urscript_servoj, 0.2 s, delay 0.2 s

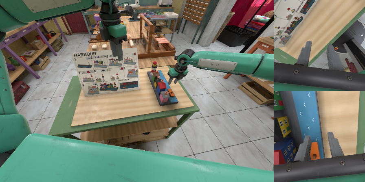R joints 101 37 -111 95 -85 70 36, 640 -181 89, 10 5 -99, 35 -94 -1, 36. L joints 121 39 -93 107 -63 98 27, 500 148 346, 1 0 -100, -67 -74 -1, 34. Torso joints 618. Base. Camera 131 10 555, 64 9 -76, 14 -99 0
servoj([1.7677, 0.6453, -1.9287, 1.6574, -1.4885, 1.2243, 0.6266]) # right
rq_move(171) # right
servoj([2.1072, 0.6755, -1.6237, 1.8677, -1.1018, 1.7093, 0.4761]) # left
rq_move(177) # left
set_torso([0.618])
set_base([0.000, 0.000, 0.0000])

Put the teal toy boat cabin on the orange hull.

servoj([1.6929, 0.4586, -1.8778, 1.1739, -1.3819, 1.3267, 0.2589]) # right
servoj([2.1087, 0.6762, -1.6227, 1.8682, -1.1000, 1.7104, 0.4767]) # left
set_base([0.000, 0.000, -0.0002])
